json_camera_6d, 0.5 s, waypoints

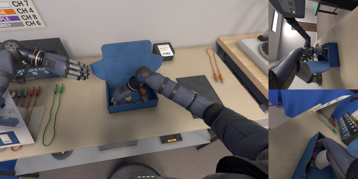R -61 80 679, 0 59 81, -99 14 -10, 35, tips 15 21 124, 24 70 125, 7 71 125, -10 41 62, -21 40 56. L -235 -72 568, 54 2 84, -76 -43 49, 65, tips 15 -7 124, 21 -87 126, 4 -87 126, -13 -87 122, -28 -89 109. Camera 615, 0 -59 -81
{"right": {"position": [-0.061, 0.080, 0.679], "rotation": [0.168, 0.797, -0.580, -0.986, 0.136, -0.099], "gripper": 0.035, "thumb": [0.015, 0.021, 0.124], "index": [0.024, 0.070, 0.125], "middle": [0.007, 0.071, 0.125], "ring": [-0.010, 0.041, 0.062], "little": [-0.021, 0.040, 0.056]}, "left": {"position": [-0.235, -0.072, 0.568], "rotation": [-0.368, 0.905, 0.214, -0.759, -0.426, 0.492], "gripper": 0.065, "thumb": [0.015, -0.007, 0.124], "index": [0.021, -0.087, 0.126], "middle": [0.004, -0.087, 0.126], "ring": [-0.013, -0.087, 0.122], "little": [-0.028, -0.089, 0.109]}}

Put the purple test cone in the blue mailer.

{"right": {"position": [-0.061, 0.080, 0.679], "rotation": [0.167, 0.798, -0.580, -0.986, 0.135, -0.098], "gripper": 0.045, "thumb": [0.015, 0.015, 0.125], "index": [0.024, 0.077, 0.125], "middle": [0.007, 0.077, 0.125], "ring": [-0.010, 0.041, 0.062], "little": [-0.020, 0.039, 0.057]}, "left": {"position": [-0.235, -0.072, 0.568], "rotation": [-0.368, 0.905, 0.214, -0.759, -0.426, 0.492], "gripper": 0.065, "thumb": [0.015, -0.007, 0.124], "index": [0.021, -0.087, 0.126], "middle": [0.004, -0.087, 0.126], "ring": [-0.013, -0.086, 0.121], "little": [-0.028, -0.089, 0.109]}}
